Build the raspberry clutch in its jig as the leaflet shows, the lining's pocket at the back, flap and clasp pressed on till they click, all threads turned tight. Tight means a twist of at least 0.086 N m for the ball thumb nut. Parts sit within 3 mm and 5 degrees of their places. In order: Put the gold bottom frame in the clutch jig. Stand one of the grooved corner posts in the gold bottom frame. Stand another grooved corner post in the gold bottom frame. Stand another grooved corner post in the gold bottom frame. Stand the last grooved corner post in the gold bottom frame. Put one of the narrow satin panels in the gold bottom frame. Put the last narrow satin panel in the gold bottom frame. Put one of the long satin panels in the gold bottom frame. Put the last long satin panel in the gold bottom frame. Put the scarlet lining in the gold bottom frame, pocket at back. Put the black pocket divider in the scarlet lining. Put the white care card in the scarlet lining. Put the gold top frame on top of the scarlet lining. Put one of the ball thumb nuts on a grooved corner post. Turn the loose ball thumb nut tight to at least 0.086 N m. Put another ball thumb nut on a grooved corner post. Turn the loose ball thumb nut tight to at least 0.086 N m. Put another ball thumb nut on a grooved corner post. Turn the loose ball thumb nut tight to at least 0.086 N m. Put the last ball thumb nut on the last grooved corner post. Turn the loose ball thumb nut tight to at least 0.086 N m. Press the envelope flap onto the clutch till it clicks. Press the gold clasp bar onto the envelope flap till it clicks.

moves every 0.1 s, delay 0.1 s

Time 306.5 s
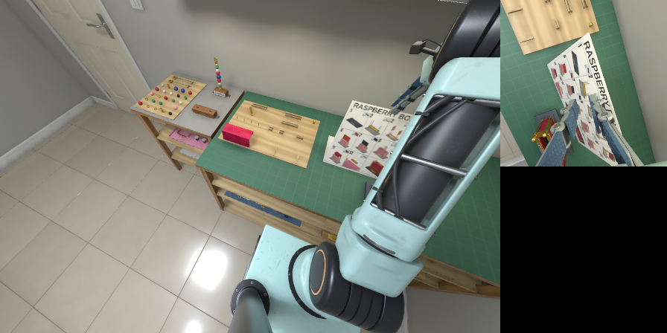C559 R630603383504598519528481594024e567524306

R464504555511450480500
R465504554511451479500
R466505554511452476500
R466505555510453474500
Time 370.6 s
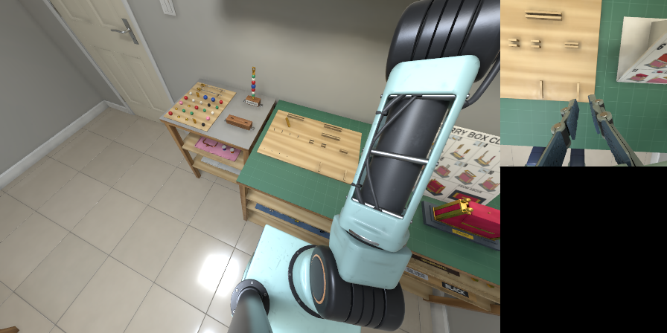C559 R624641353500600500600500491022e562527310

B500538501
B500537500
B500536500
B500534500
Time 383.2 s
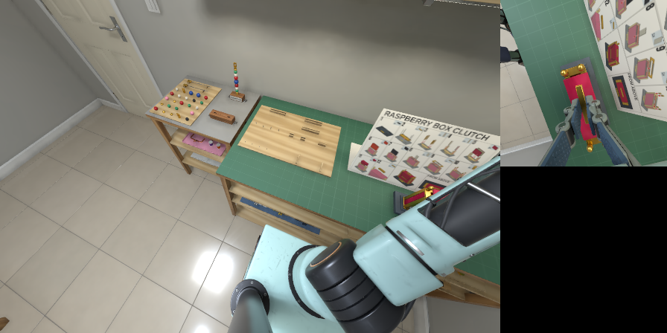C559 R690635305490599504542501591011e613543286

R507515495
R500510501
hold
R500500500
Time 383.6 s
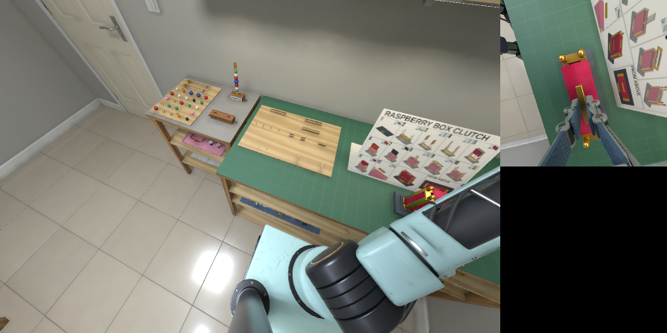C559 R692639304491599504540500592011e615546285

hold
hold
R499503500500501500500
R499506501500502500500
R499507501500500500500
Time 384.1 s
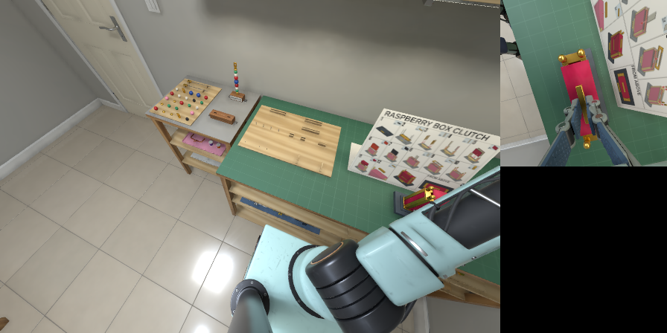C559 R691641304491600504541500591011e615546286

R500507500
R500506500
R500505500
R500504500
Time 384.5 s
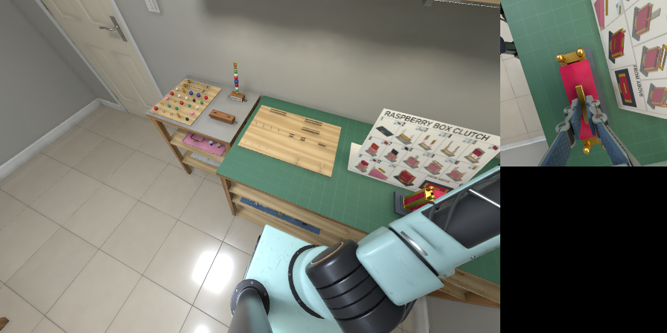C559 R691643304491599504541500591011e615547286

R500504500
hold
hold
hold
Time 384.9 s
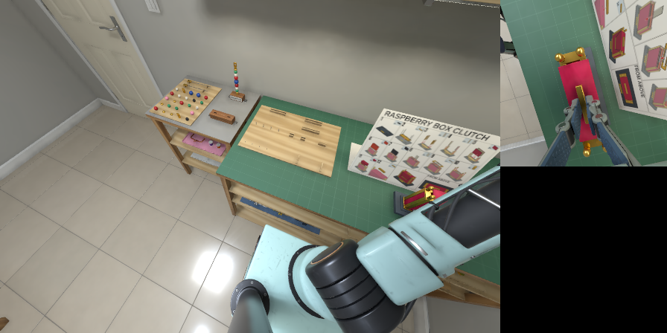C559 R691644304491599504541500591011e615547286

R500504500
R500508500
R500509500
R500512500
R500513500
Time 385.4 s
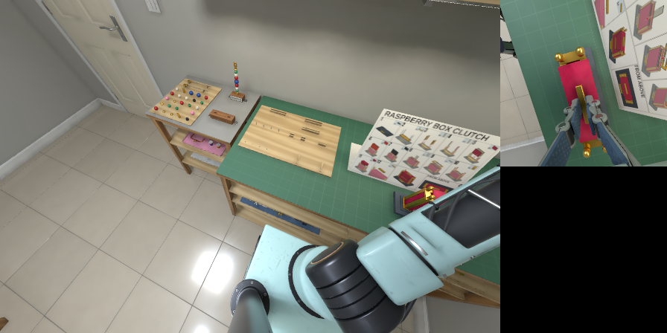C559 R692645305491600504541500591011e616548286

hold
hold
R500505500
R500499500
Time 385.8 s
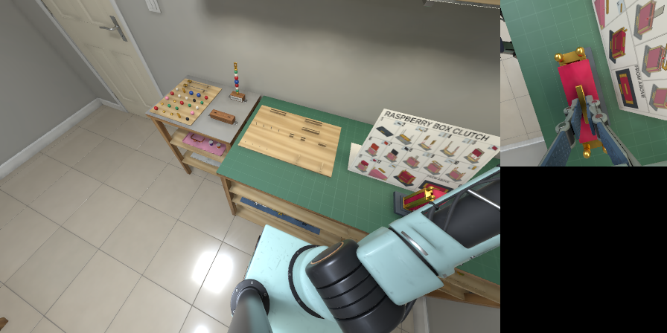C559 R692645305491599504540500591011e617548286

R500498500
hold
hold
R500500500
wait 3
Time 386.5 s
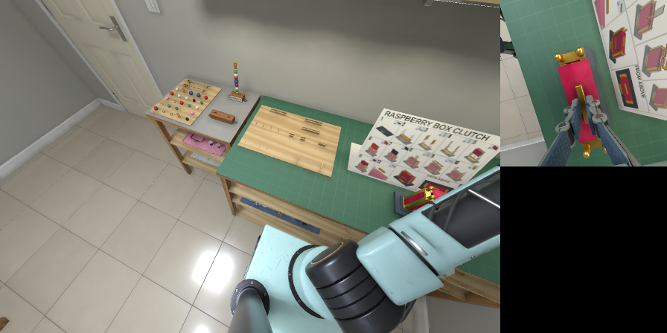C559 R691645304491599504541500591011e615548286

R500500500500500500513
hold
hold
hold
R500497500
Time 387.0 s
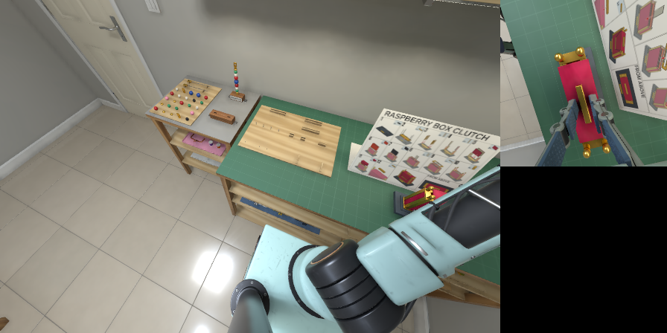C559 R691645304491599504541500591025e615548286

R500489500
R499479499
R498468496
R496462491
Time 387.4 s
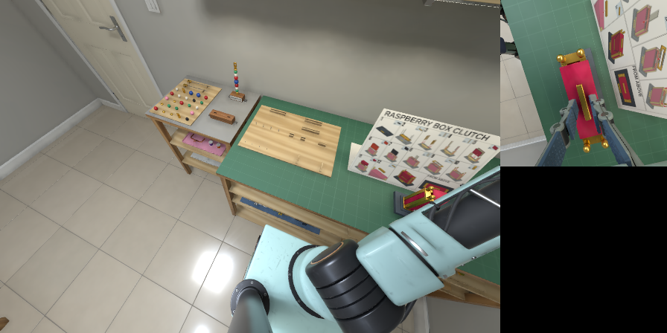C559 R691640304491599504541500591024e614546285

R493463483
R490467476
R487472472
R488478474
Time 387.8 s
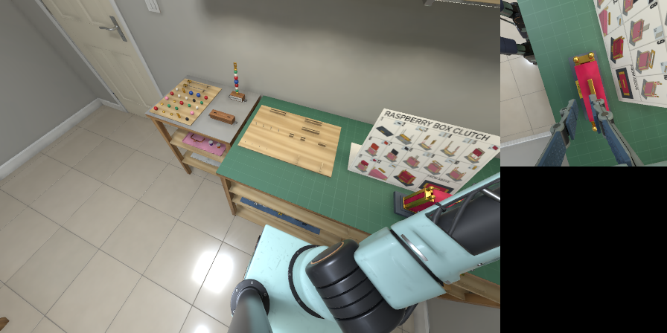C559 R688624298491600504541500591024e609536281

R491484480
R495491487
R498496494
hold
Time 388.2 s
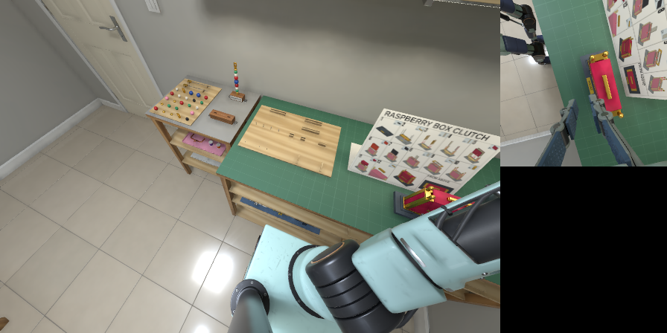C559 R685617289491600505541499591024e605529277

hold
hold
hold
hold
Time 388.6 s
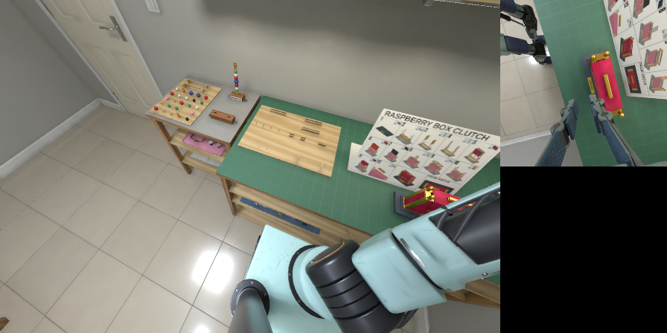C559 R684617288491599504541500591025e605529277

hold
hold
hold
hold
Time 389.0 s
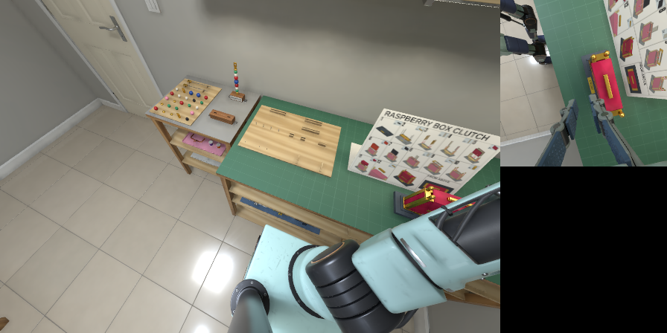C559 R684617288491599504541500591025e605529277

hold
hold
hold
hold
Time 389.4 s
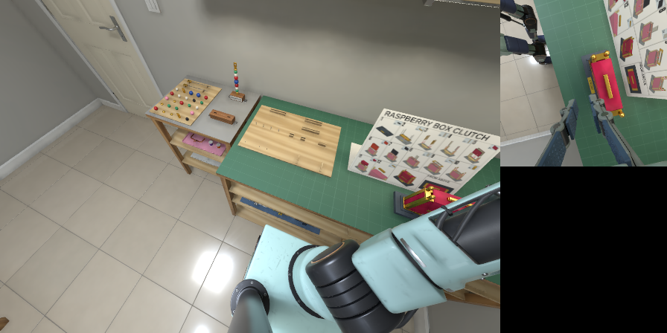C559 R684617288491599504541500591025e605529277

done
